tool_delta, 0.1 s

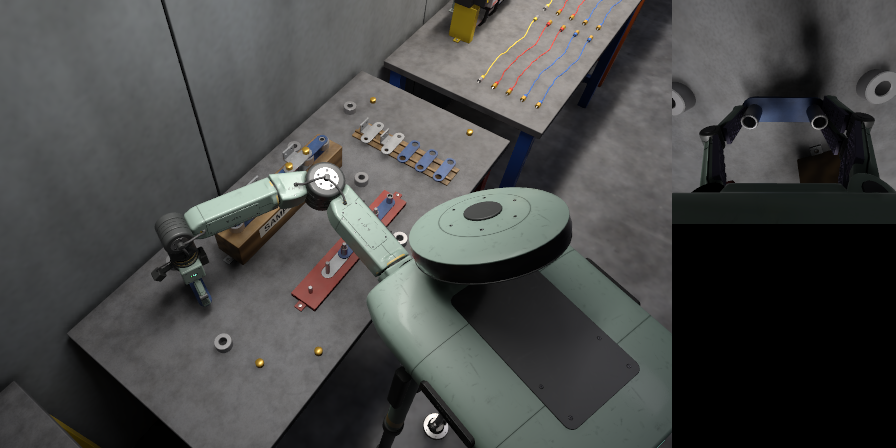R -360 1206 662, 0 100 1, -51 -1 86, 92. Base. Camera 1259, 0 81 58, 100 0 0

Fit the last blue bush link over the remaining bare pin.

R463478486501499519490 B500500500
